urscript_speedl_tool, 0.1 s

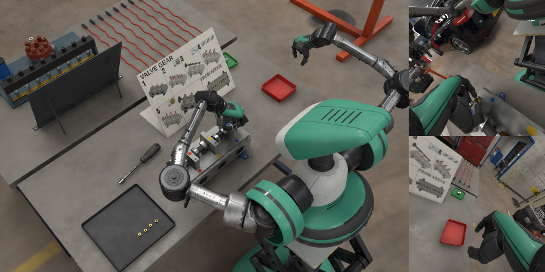R 363 1153 1266, 0 100 0, -43 1 90, 22, tips 15 21 124, 16 72 125, 6 44 74, -10 40 66, -21 39 60. L 90 1249 986, -1 100 0, -95 0 -30, 7, tips 18 -31 106, 18 -63 108, 6 -43 74, -10 -40 66, -21 -39 60. Base. Camera 1404, -1 80 61, 100 2 0

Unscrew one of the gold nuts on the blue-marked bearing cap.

speedl(in_tool([0.000, 0.000, 0.000, 0.00, 0.00, 0.00]), a=5) # right
rq_move(196) # right
set_thumb([0.000, 0.000, 0.000]) # right
set_index([0.000, 0.000, 0.000]) # right
set_middle([0.000, 0.000, 0.000]) # right
set_ring([0.000, 0.000, 0.000]) # right
set_little([0.000, 0.000, 0.000]) # right
speedl(in_tool([0.004, -0.011, 0.000, 0.00, -0.02, 2.11]), a=5) # left
rq_move(255) # left
set_thumb([0.000, -0.020, 0.000]) # left
set_index([0.005, 0.015, 0.000]) # left
set_middle([0.000, 0.000, 0.000]) # left
set_ring([0.000, 0.000, 0.000]) # left
set_little([0.000, 0.000, 0.000]) # left
set_base([0.000, 0.000, 0.00])
